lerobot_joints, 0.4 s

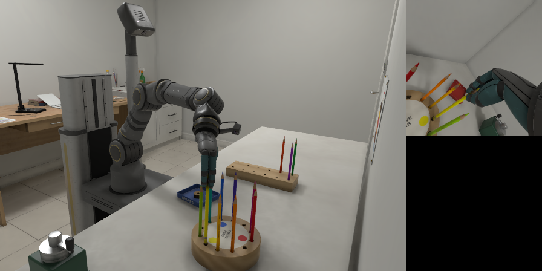R joints 3 25 -15 67 -37 54 58, 585 -235 977, 13 -26 -96, 47 -83 29, 0, tips 12 34 104, 20 46 105, 5 45 105. Torso joints 356. Base. Camera 891 -728 1252, -52 80 -28, 83 55 3
{"j1.pos": 3.1, "j2.pos": 25.4, "j3.pos": -15.5, "j4.pos": 66.7, "j5.pos": -37.3, "j6.pos": 53.5, "j7.pos": 58.4, "grip.pos": 0, "thumb_x.pos": 12.5, "thumb_y.pos": 33.7, "thumb_z.pos": 104.1, "index_x.pos": 20.1, "index_y.pos": 46.1, "index_z.pos": 105.3, "middle_x.pos": 5.0, "middle_y.pos": 45.1, "middle_z.pos": 105.0, "t1.pos": 355.9, "forward.pos": 0.0, "left.pos": 0.0, "turn_left.pos": 0.0}

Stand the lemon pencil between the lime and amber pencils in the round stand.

{"j1.pos": 2.6, "j2.pos": 25.2, "j3.pos": -15.8, "j4.pos": 68.6, "j5.pos": -38.0, "j6.pos": 52.2, "j7.pos": 59.9, "grip.pos": 0, "thumb_x.pos": 12.9, "thumb_y.pos": 37.5, "thumb_z.pos": 102.7, "index_x.pos": 19.4, "index_y.pos": 43.9, "index_z.pos": 104.5, "middle_x.pos": 5.0, "middle_y.pos": 43.5, "middle_z.pos": 104.3, "t1.pos": 355.9, "forward.pos": -0.1, "left.pos": 0.0, "turn_left.pos": 0.0}
